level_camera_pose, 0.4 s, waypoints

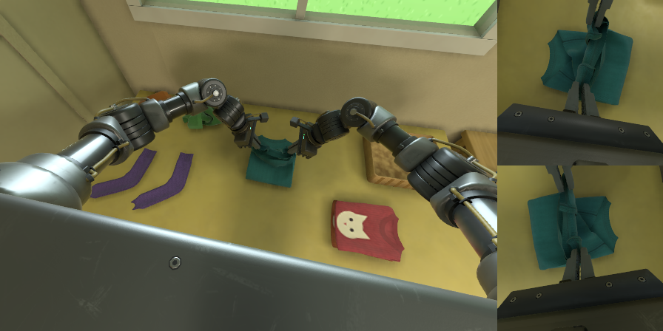R 161 661 448, -39 89 21, 18 -15 97, 5. L 32 660 472, 45 89 5, -19 15 -97, 7. Base. Head 12 60. Camera 1566, 0 87 50, 100 0 0
R540665362461589521518485597005 L508665368545589505481515403007 B500500500 E500500

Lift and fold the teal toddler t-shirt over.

R542675372460590515518492598007 L510675378543590499481508402007
